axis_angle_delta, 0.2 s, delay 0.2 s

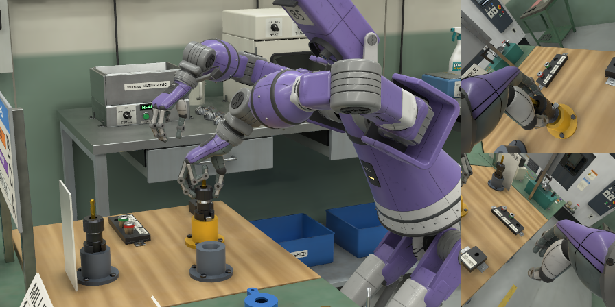R 474 -277 181, 0 0 -100, 97 25 0, 31, tips 15 24 124, 24 70 125, 7 70 125, -10 40 66. L 502 44 122, 0 0 -100, -90 45 0, 34, tips 15 -22 124, 24 -72 125, 6 -71 125, -10 -42 57. Base. Camera 1065 1591 636, -36 -90 -25, -93 38 -1

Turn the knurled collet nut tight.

right position: 0.0 0.0 0.0; gripper: 3.1; thumb: 0.0 0.0 0.0; index: 0.0 0.0 0.0; middle: 0.0 0.1 0.0; ring: 0.0 0.0 0.0
left position: -0.1 -0.1 0.0; rotation: 0.00 0.01 -1.00 38.0; gripper: 1.9; thumb: 0.1 -1.5 -0.3; index: -0.1 0.9 -0.2; middle: 0.0 0.8 -0.2; ring: 0.0 0.0 0.0
base: 0.0 0.0 0.0
